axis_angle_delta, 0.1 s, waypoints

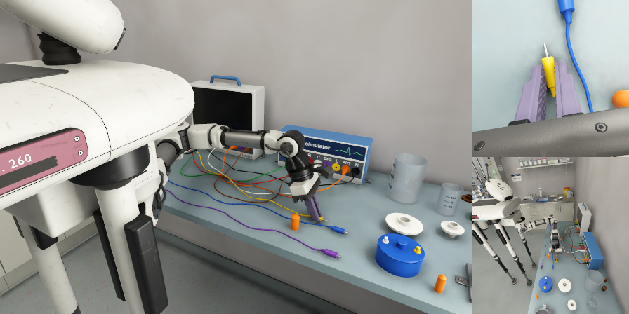R 626 -292 16, 1 -40 -92, -100 -2 0, 11. Base. Camera -103 -472 535, 77 47 -42, 51 -86 -2

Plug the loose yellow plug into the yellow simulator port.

position: 0.8 0.0 3.2; rotation: -0.01 0.01 1.00 6.9; gripper: 0.0
base: 0.0 0.0 0.0
